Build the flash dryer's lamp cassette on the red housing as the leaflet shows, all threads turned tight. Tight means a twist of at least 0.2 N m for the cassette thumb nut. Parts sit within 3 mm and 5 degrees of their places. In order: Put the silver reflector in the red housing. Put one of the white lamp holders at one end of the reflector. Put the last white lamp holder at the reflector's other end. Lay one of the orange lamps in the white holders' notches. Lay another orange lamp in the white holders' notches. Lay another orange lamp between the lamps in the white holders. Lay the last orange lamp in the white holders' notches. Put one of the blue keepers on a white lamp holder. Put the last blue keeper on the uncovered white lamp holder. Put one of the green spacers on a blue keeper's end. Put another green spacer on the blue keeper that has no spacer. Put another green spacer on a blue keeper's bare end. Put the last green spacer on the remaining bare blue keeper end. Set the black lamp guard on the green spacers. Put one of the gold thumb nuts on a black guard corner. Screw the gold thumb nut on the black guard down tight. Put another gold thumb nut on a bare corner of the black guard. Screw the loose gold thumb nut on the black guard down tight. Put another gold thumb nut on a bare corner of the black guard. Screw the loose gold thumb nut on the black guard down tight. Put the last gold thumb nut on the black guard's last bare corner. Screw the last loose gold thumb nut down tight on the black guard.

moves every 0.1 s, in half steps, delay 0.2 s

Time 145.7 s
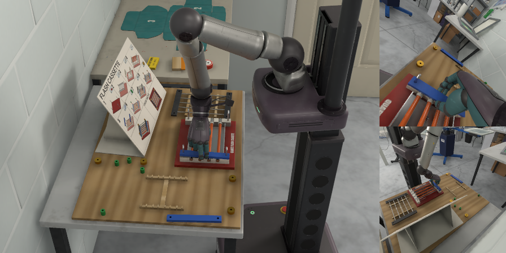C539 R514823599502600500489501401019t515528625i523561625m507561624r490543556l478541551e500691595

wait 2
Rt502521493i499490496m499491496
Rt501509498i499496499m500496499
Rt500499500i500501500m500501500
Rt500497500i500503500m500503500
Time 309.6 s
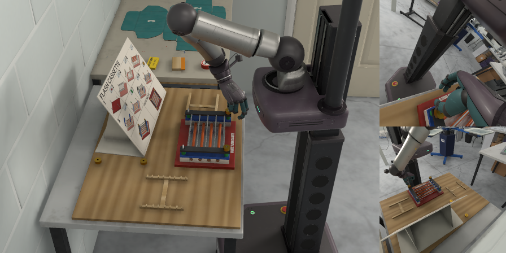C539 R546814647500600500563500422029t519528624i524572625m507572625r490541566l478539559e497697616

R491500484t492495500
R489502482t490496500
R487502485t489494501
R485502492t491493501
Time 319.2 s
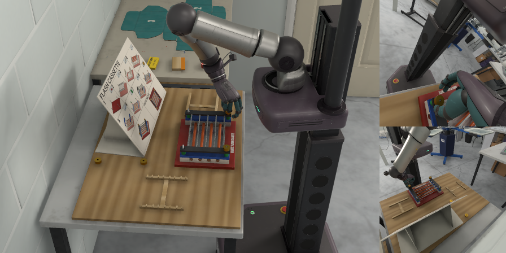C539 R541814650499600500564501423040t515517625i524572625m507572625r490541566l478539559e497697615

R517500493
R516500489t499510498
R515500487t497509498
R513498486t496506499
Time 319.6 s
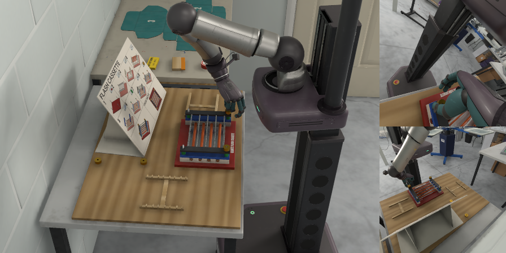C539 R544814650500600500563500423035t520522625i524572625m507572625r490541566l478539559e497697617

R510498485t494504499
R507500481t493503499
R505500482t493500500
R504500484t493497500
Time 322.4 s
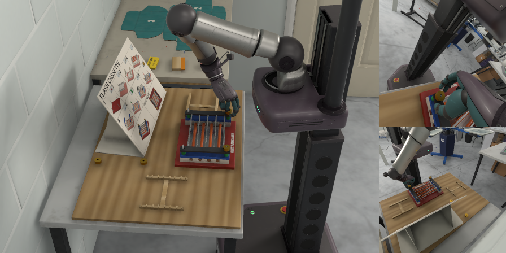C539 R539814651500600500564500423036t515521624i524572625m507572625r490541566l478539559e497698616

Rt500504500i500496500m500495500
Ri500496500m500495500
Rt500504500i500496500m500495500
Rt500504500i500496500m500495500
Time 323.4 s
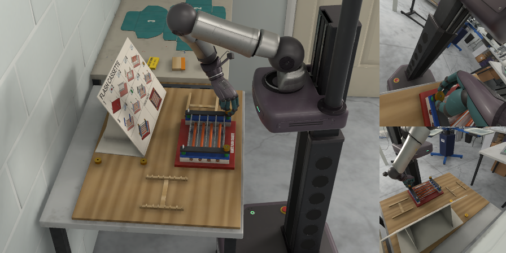C539 R539813651500600500564500423019t515528624i524562626m506562626r490541565l479539559e497697616

Rr500500497l501500498
Rr500500497l500500498
hold
Rr500500497l500500498
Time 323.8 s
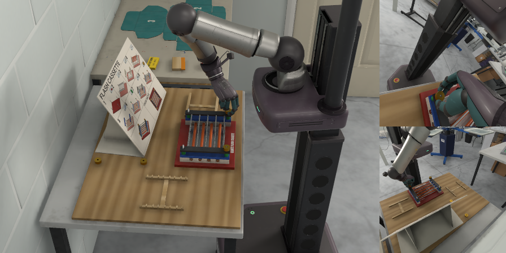C539 R539813651500600500564500423018t515530624i524562625m507562626r490540561l479539555e497697616

R502498499500502500500
R502498499500514500500r500501497l500501498
R502498499500528500500
R500500500500538500500
R500500500500544500500r500501499l500501499
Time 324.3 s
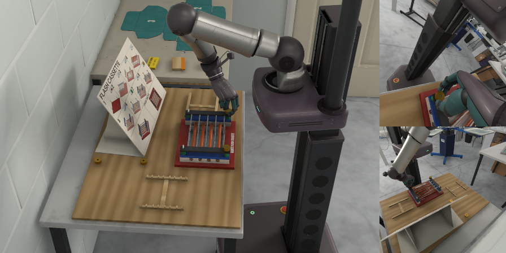C539 R539813651500600500562500421018t515529624i524562625m507562626r490540558l479540553e497697616

R500500500500544500500t503526490i498489496m498485493
R500498500501546502500t504529489i497487495m498483492r499501499l500501499
R500498500501546502500t505532487i497486495m499482491r499501499
R502498499501546502500t505528489i497486495m500485493
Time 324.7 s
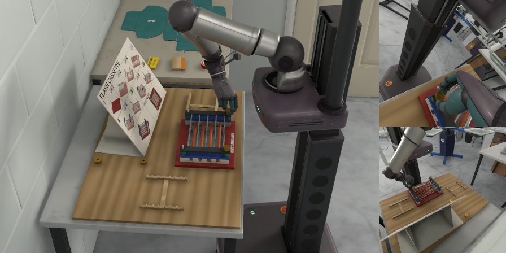C539 R539813651500600500542500409017t514530624i524561625m507562626r490542557l478541551e498697622

R502498499500544500500t506529488r500501500e509502533
R502498499500544500500t507531487i497485494m499484492
R502498499498544501500
R502498499498546501500
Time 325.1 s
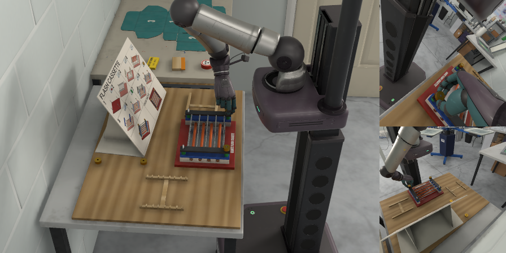C539 R539814652500600500517500401016t513531624i525561625m506561626r490542556l478542551e500697629

R502498499500546500500
R501498498500544500500
R501498498501534502500
R501498498501526502500
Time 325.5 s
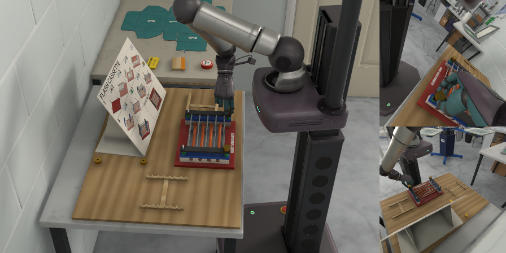C539 R539814652500600500491500400015t512531624i525561625m506561626r490543556l478542551e501697635

R499498498500520500500t510531487m499483492
R500498500500516500500
R499498498500516500500
R501498498500516500500
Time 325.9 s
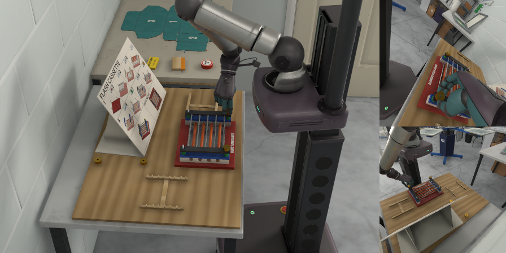C539 R539814652500600500474500403015t512531624i525560625m506561625r490543556l478542551e503696638

R501498498500516500500t510531487i495485494m500485492
R501498498500514500500
R499498498501514502500
R500498500501514502500
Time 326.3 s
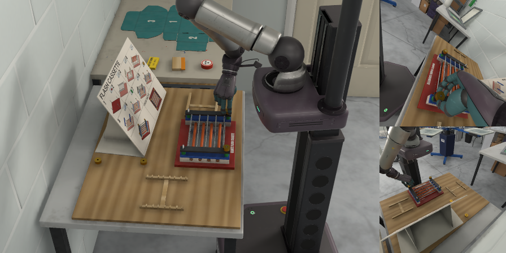C539 R539814652500600500466500406015t513531624i525561625m504560625r490543556l478542551e504696640

R500498500501516502500
R500498500500516500500
R500498500500516500500
R500498500500516500500
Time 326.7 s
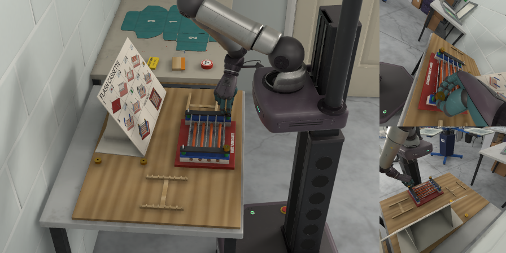C539 R539814651500600500458500409015t515531624i523561625m504559625r490543556l478542551e505695641

R500498500500516500500
R500498500500516500500
R500498500500516500500
R500498500501516502500
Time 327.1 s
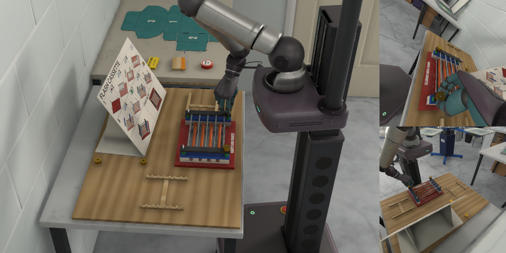C539 R539814651500600500450500413015t515531624i523561625m504560625r490543556l478542551e506695643

R500498500501514502500
R498498501500516500500
R498498501500516500500
R498498501500516500500
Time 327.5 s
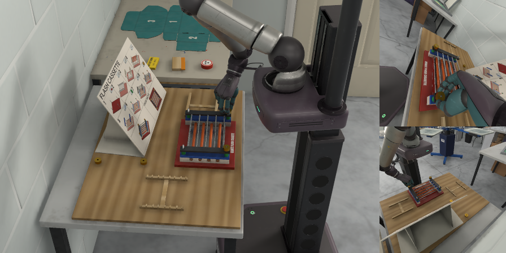C539 R539814651500600500443500418015t515531624i523561625m504560625r490543556l478542551e506695645

R500498500501516502500t507531487m502485493
R500498500501516502500
R500498500500516500500
R500498500500516500500
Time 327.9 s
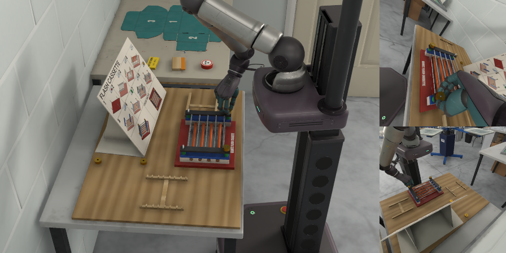C539 R539814651500600500436500423015t515530624i523561625m505560625r490543556l478542551e507694646

R502498499500516500500
R504498499500516500500
R503498497500514500500
R503498497500516500500e501502502
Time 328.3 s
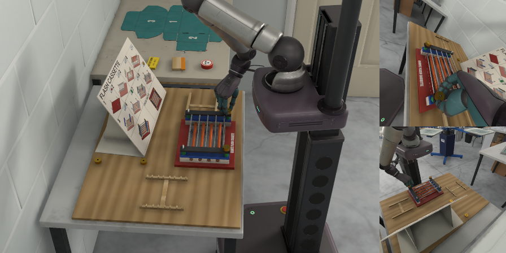C539 R538814652500600500429500429017t515530624i522562625m508560626r490543556l478542551e508694647

R503498497500524500500
R503498497500534500500
R502498499500542500500
R502498499500544500500
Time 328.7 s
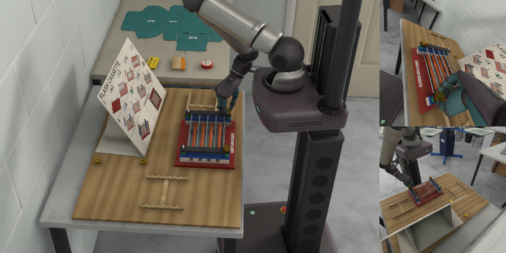C539 R538814652500600500423500436016t513530624i522562625m508560626r490543556l478542551e509694648

R502498499500546500500t511532486
R502498499500544500500
R502498499500536500500t514532487m497484492
R504498499500528500500
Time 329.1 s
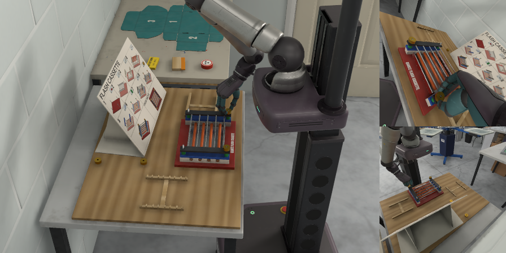C539 R538814652500600500410500456016t510531624i522561625m508561626r490543556l478542551e511693651

R502498499500520500500t516532486
R502498499502518499500
R502500499500498500500
Rt517531486i498484494
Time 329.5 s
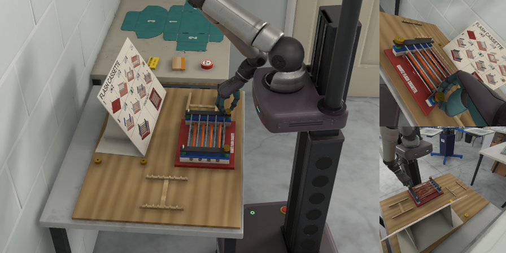C539 R538814652500600500404500473015t509531624i522561625m506561626r490543556l478542551e513693653

hold
R503498495
Rt516531486i497482493m500487493
R501498498
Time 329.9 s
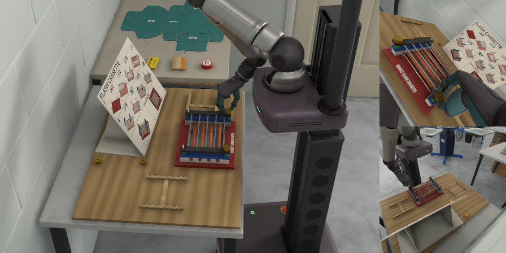C539 R538814652500600500404500472014t511532623i524562625m505558625r490543556l478542551e513693653

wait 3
Rt514530487m499488494
Rt508515495i498491497m500494497
Rt500499500i500501500m500501500
Rt500498500i500502500m500503500
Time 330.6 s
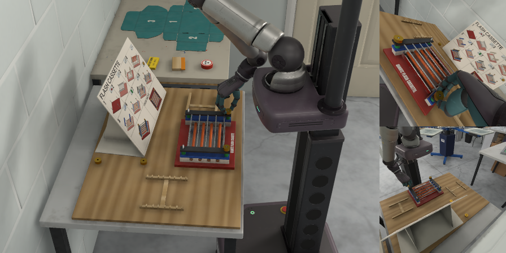C539 R538814652500600500404500472014t512531624i524562625m506558625r490543556l478542551e513693653

Rt501496500i500504500m500505500
R503500497t502490500i500511500m500514500r500499502l500499502
Rt504489500m500515500r500497504l500499503
R502500499t503493500i500505500m500509500r500498506l501498506
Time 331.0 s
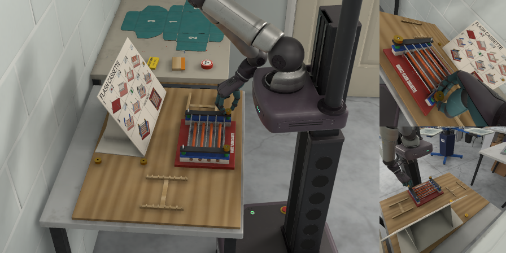C539 R538814652500600499404500472022t512527624i524566625m506562625r490543556l478542551e513693653

Rt502499500m500502500r500499503l501499504
Rt500502501r500500502l500500503
Rm500499500r500500502l500500502
hold
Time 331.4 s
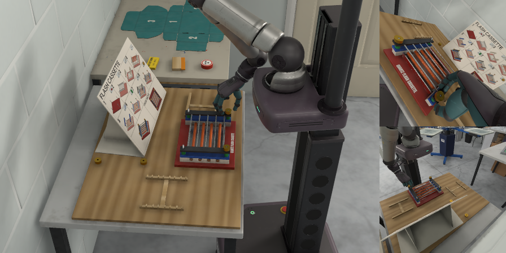C539 R539814652500600499404500472040t515519624i524574625m506574625r490540562l478540556e513693653

Rr500500502
Rr500500502l501500501
Rr500500502
R502500499500498500500r500500502
R501498498500488500500l500499501
R503498495500476500500
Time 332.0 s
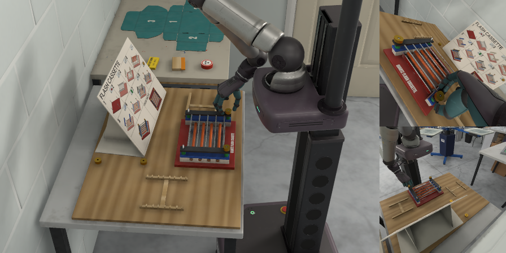C539 R538814652500600499404500472038t515521625i524573625m506573625r490540565l479540559e513693653

R501498496500464500500
R501500498500458500500
R502500499500454500500
R502500499500454500500
